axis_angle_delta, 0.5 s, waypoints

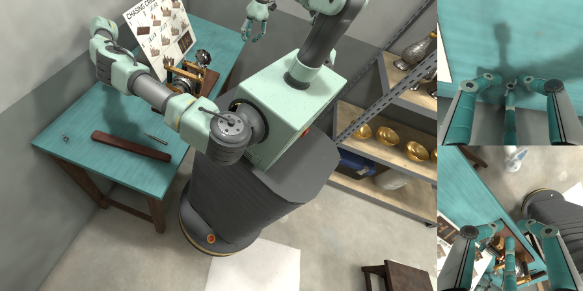R 386 -338 1030, 0 0 -100, -76 65 0, 28, tips 0 -22 147, 19 11 147, -19 11 147. L 676 176 816, 6 2 -100, -91 41 -4, 33, tips 0 24 146, 21 -12 146, -21 -12 146. Base. Camera -83 478 1522, 27 -50 -83, -71 -68 18

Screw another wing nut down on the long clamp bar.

right position: 0.0 0.0 0.0; rotation: -1.00 -0.05 -0.08 0.1; thumb: 0.0 0.0 -0.1; index: -0.1 -0.1 0.0; middle: 0.0 0.0 0.0
left position: 0.0 0.0 0.0; gripper: 2.2; thumb: 0.0 -0.5 0.0; index: -0.5 0.3 0.0; middle: 0.5 0.3 0.0
base: 0.0 0.0 0.0
